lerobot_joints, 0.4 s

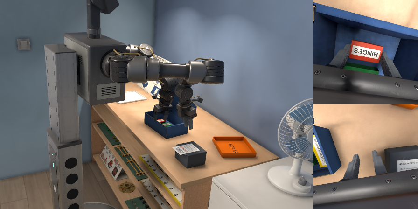R joints 93 35 -114 121 -68 -24 -8, 483 -237 931, 26 0 -97, 1 -100 0, 30. L joints 84 -8 -126 71 -70 3 82, 508 76 825, -1 26 -96, 100 2 0, 68. Torso joints 803. Base. Camera -500 -1391 1629, 52 77 -36, 84 -54 6
{"right_j1.pos": 93.0, "right_j2.pos": 35.4, "right_j3.pos": -113.6, "right_j4.pos": 120.7, "right_j5.pos": -67.6, "right_j6.pos": -23.8, "right_j7.pos": -7.7, "right_grip.pos": 28, "left_j1.pos": 83.9, "left_j2.pos": -8.0, "left_j3.pos": -125.7, "left_j4.pos": 70.7, "left_j5.pos": -70.2, "left_j6.pos": 3.3, "left_j7.pos": 82.1, "left_grip.pos": 62, "t1.pos": 803.1, "forward.pos": 0.0, "left.pos": 0.0, "turn_left.pos": 0.0}

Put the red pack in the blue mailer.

{"right_j1.pos": 93.0, "right_j2.pos": 35.4, "right_j3.pos": -113.6, "right_j4.pos": 120.7, "right_j5.pos": -67.6, "right_j6.pos": -23.8, "right_j7.pos": -7.7, "right_grip.pos": 28, "left_j1.pos": 83.2, "left_j2.pos": -8.1, "left_j3.pos": -126.0, "left_j4.pos": 70.4, "left_j5.pos": -69.8, "left_j6.pos": 2.4, "left_j7.pos": 82.2, "left_grip.pos": 76, "t1.pos": 803.1, "forward.pos": 0.0, "left.pos": 0.0, "turn_left.pos": 0.0}
